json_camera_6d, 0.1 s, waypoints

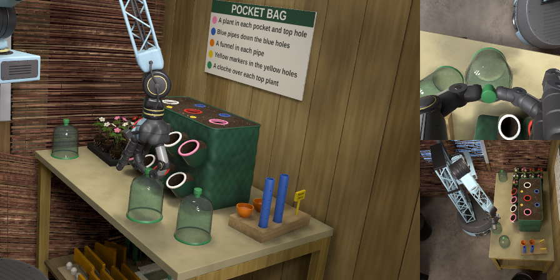R -185 103 1507, -12 96 27, -70 -27 66, 18, tips 0 -23 157, 30 102 174, 0 18 160, -30 102 174. Camera 682, 11 -96 -27
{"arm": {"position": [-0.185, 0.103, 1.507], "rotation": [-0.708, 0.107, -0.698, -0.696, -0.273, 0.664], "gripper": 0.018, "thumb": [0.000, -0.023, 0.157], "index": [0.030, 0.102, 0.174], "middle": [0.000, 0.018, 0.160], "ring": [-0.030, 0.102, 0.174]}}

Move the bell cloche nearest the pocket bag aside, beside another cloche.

{"arm": {"position": [-0.175, 0.109, 1.490], "rotation": [-0.710, 0.110, -0.695, -0.694, -0.272, 0.666], "gripper": 0.004, "thumb": [0.000, -0.017, 0.155], "index": [0.030, 0.108, 0.170], "middle": [0.000, 0.006, 0.154], "ring": [-0.030, 0.108, 0.170]}}
